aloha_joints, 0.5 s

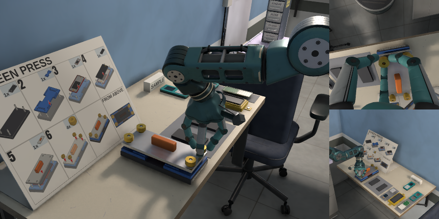R joints -23 35 45 -26 -111 -43, 485 125 904, -1 0 -100, 45 89 0, 27, tips 0 -23 152, 18 10 151, -19 11 151. Torso joints 839. Base. Camera 80 675 1392, 61 -62 -49, -70 -71 3
[-0.403, 0.614, 0.780, -0.455, -1.931, -0.752, 0.18, 0.000, -0.023, 0.152, 0.018, 0.010, 0.151, -0.019, 0.011, 0.151, 0.839, 0.000, 0.000, 0.000]

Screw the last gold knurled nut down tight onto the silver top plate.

[-0.455, 0.300, 1.316, -0.660, -1.415, -1.838, 0.17, 0.000, -0.023, 0.152, 0.018, 0.011, 0.151, -0.015, 0.009, 0.150, 0.839, 0.000, 0.000, 0.000]
